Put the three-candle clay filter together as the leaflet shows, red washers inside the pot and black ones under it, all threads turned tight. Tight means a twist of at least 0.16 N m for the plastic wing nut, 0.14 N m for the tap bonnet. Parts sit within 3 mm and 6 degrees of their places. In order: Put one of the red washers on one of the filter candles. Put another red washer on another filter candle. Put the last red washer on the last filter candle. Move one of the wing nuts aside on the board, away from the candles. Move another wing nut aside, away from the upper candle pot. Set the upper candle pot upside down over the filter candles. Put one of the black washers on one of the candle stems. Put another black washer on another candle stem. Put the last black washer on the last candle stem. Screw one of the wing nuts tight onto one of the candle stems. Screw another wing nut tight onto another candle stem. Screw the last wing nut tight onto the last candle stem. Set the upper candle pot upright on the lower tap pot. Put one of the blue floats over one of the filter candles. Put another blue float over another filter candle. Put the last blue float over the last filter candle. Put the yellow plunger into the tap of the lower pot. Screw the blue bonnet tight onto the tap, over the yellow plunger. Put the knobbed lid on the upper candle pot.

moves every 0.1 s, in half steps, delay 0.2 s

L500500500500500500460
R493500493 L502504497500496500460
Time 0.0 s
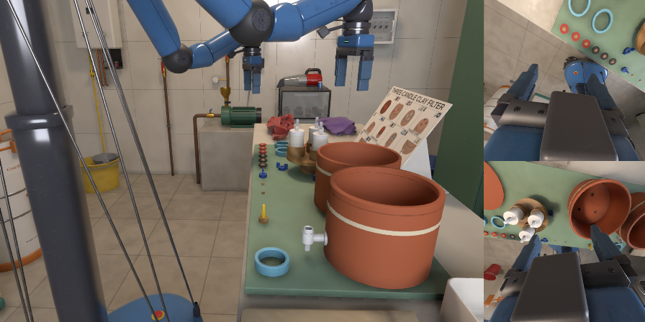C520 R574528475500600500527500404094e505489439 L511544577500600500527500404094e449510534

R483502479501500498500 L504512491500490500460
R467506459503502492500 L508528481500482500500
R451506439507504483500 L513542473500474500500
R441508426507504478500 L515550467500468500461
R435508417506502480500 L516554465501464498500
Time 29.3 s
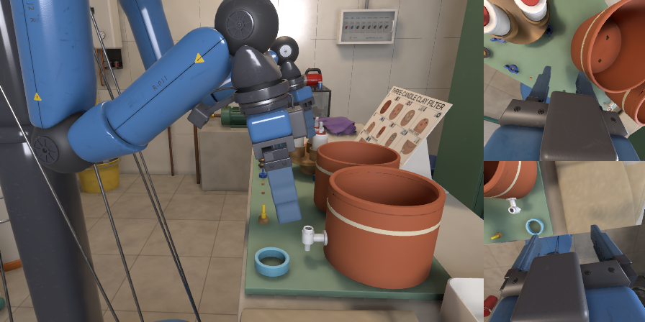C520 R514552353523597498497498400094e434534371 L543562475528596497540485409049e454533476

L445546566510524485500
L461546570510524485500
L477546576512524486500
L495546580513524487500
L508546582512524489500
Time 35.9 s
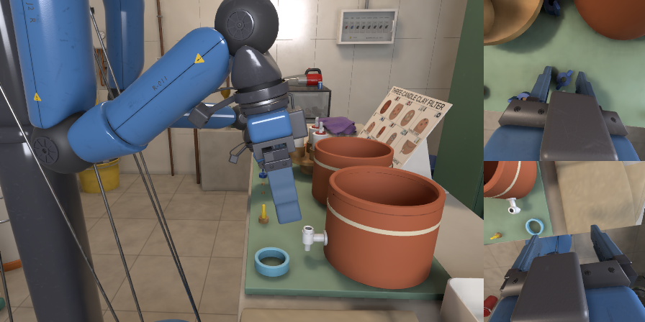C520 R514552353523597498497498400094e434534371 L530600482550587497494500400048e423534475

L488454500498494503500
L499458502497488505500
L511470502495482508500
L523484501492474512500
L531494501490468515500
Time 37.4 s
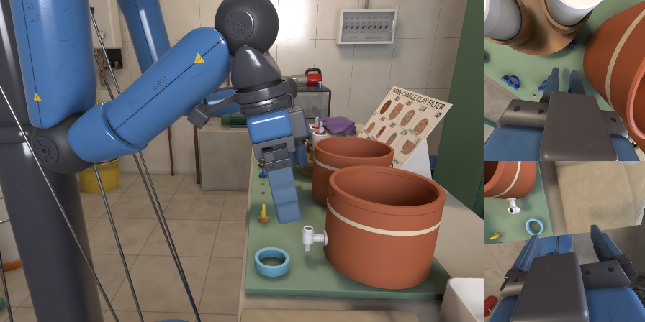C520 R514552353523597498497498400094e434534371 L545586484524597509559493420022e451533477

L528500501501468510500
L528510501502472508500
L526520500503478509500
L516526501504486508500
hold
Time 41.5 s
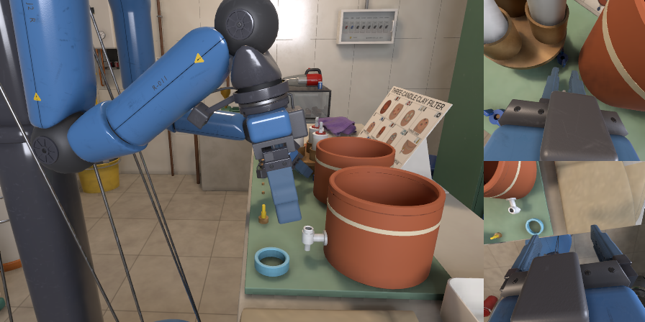C520 R514552353523597498497498400094e434534371 L550592484568566532541501409022e433535477

hold
L499500502
L499500504
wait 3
L509506504500502500500
L518514509
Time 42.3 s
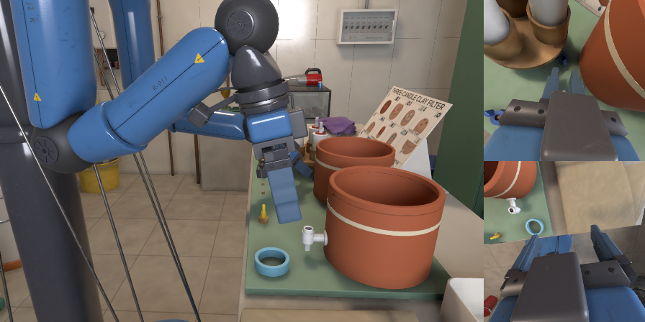C520 R514552353523597498497498400094e434534371 L549593485568566532541501409022e433535477

L525522514497502501500
L527526513
L522520510
L513512506
L506506502
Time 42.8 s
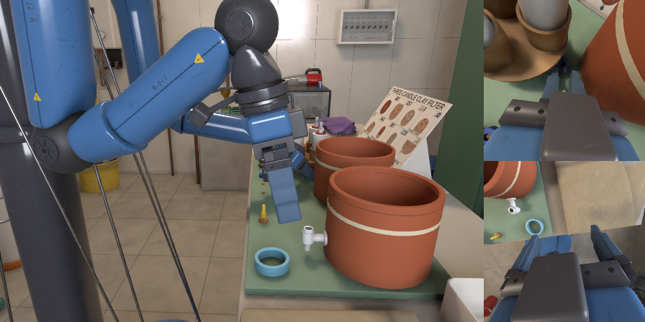C520 R514552353523597498497498400094e434534371 L555598487568567530540500408022e438535476

hold
hold
L498500499500502500478
hold
hold
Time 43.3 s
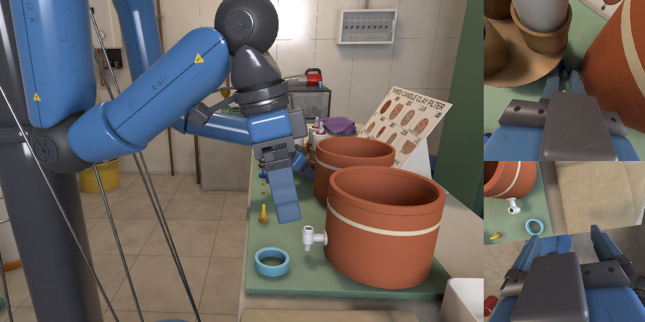C520 R514552353523597498497498400094e434534371 L557599488568567530540500408022e441535476

hold
hold
hold
L500498500
L497496491
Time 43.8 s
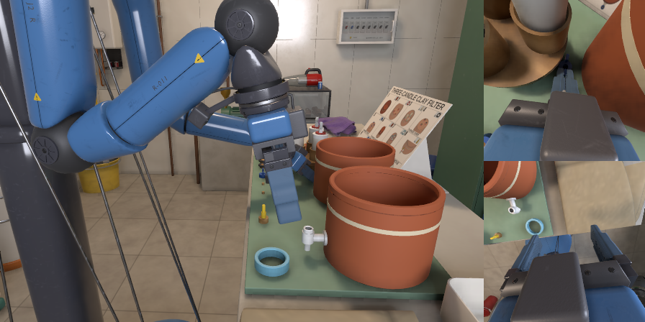C520 R514552353523597498497498400094e434534371 L556599488569567529539500408005e440535476

L490492479500502500500
L471486467500506500500
L452482457499510502500
L433478449499514502500
L420476447500516500500
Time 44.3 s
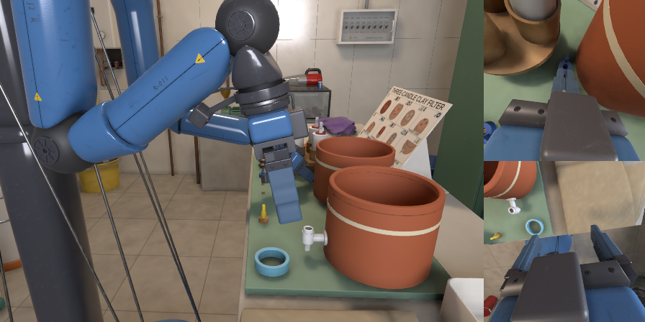C520 R515552353523597498497498400094e434534371 L552597482569567527536500407005e437535476

L412478447500518500500
L412482447500520500500
L412494447500520500500
L414506449500518500500
L419516452498518499500
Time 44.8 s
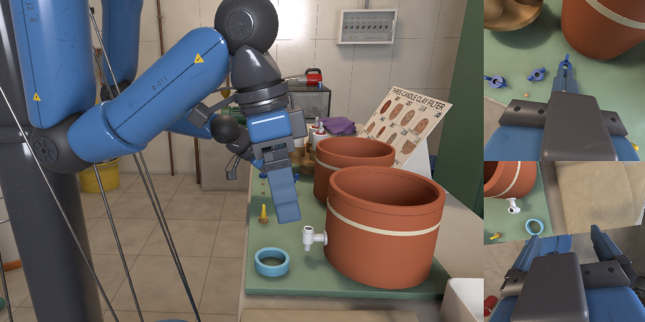C520 R514552353523597498497498400094e434534371 L529591467572567516521500402005e415532483

L426522456498516499500
L444520466500512500500
L462516478500508500500
L482510488
L496502495500502500500
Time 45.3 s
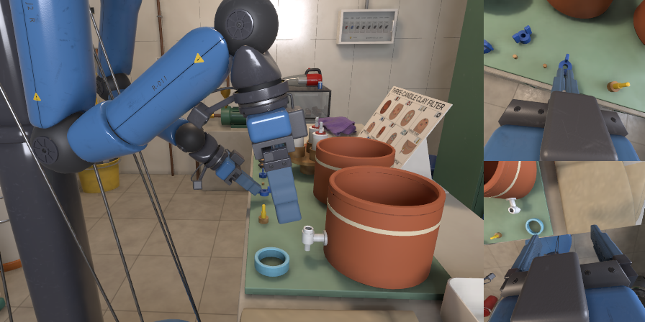C520 R514552353523597498497498400094e434534371 L510595456574567506507500400005e407528497

L501500498
hold
hold
hold
L500506500
L499512502
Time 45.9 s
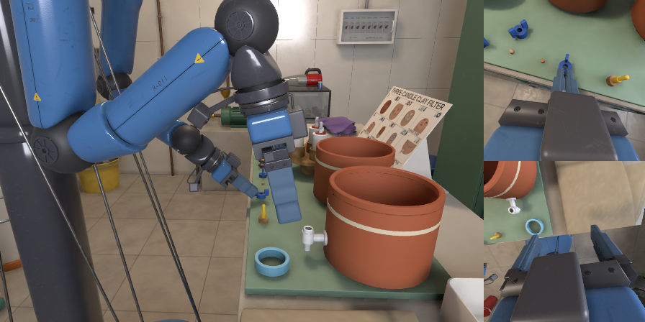C520 R514552353523597498497498400094e434534371 L509596455574567504506500400005e407527499

L499514502
L500512500500500500517
hold
L497502501
hold
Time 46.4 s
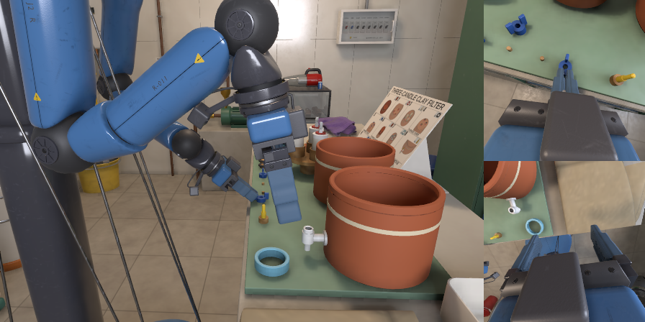C520 R514552353523597498497498400094e434534371 L509599455574567504506500400005e408528498

L500500500
hold
hold
hold
R508498513500500500460 L494490501
R521496530501502498460 L487478501
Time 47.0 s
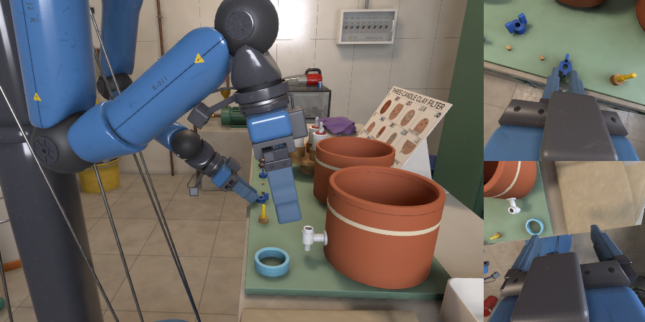C520 R514552353523597498497498400094e434534371 L509599455574567504506500400022e408528499

R536492550501504496460 L485464505
R549490568501504496500 L489452510501502503503
R554488578503504495460 L503450521503506509500
R556488579505504496460 L521452533508508513500
R553488573505502496467 L534458544509510515500
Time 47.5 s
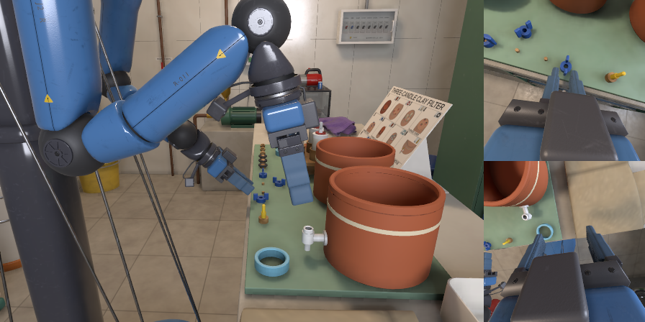C520 R522551363525597497495498400071e439535369 L506591456574568504505500400022e404525502

R548490565505502496500 L541462546509512515500
R551490572507502497500 L551460550511514517500
R556488579508504498500 L561458552513516520500
R558488586509504501500 L571456544513516523500
R561488590508504503500 L579456533511518524500
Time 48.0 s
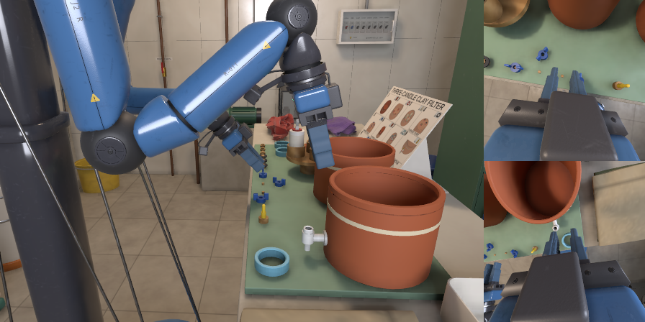C520 R536548384528596500492502400024e454534371 L515580468563577503494508400025e400527484

R562488588507504504500 L583456519511518524500
R560486587506504506500 L587456509511518524500
R558486586506504509500 L590456504508518524500
R557486585504504512500 L590456502506518523500
R557488585502504516500 L590454502507520522500
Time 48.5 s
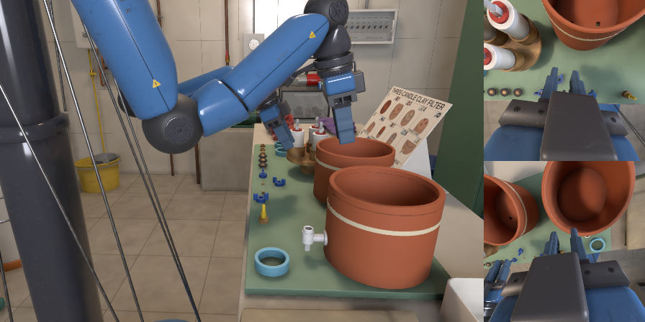C520 R553544408524597504487508401024e474529381 L537567476545589502475515404025e433535476

R553488583498504518500 L589454503506520523500
R546488573497504519500 L589454503505520522500
R537490557495504518500 L589454503505520522500
R523494534496504514500 L589454503505520522500
R511496517497502508500 L587452502503520521500
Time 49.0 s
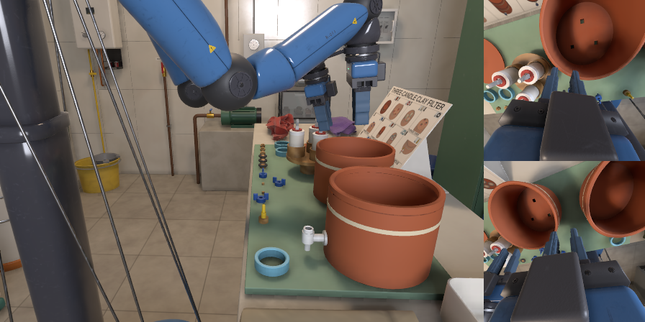C520 R567541431509600503482505402024e496513396 L562555477525597501454512412025e473527476

R504496505501500503500 L583452502501518520500
L575458502500516519500
L557468501498514513500
L535480501500510507500
L516492501501504503500
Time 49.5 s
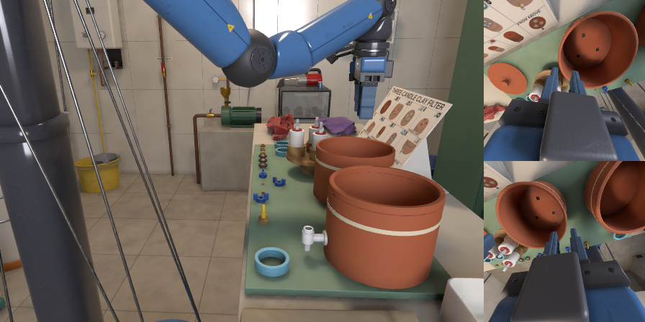C520 R571540437502600501480501402024e502506400 L586543478504600500437502422025e506501477

L504496501
hold
hold
R498502499 L500502500
R498510499e500508500 L500510500e500508500
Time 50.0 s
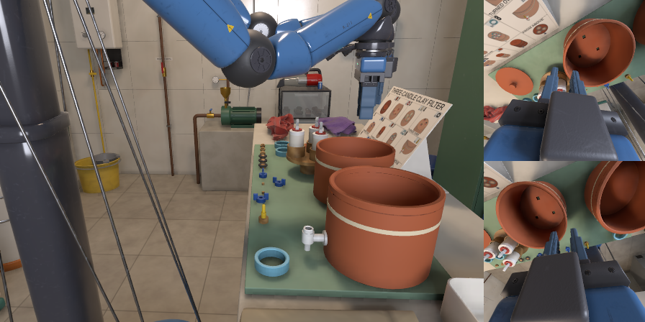C520 R571540437502600501480501402024e502506400 L591540478500600500434500425025e512493477

R500524500e500522500 L500524500e500524500
R500538500e500536500 L500540500e500538500
R500548500e500542500 L500550500e498544499
R500548500e500542500 L500548500e498542499
R500542500e500540500 L500542500e500540500
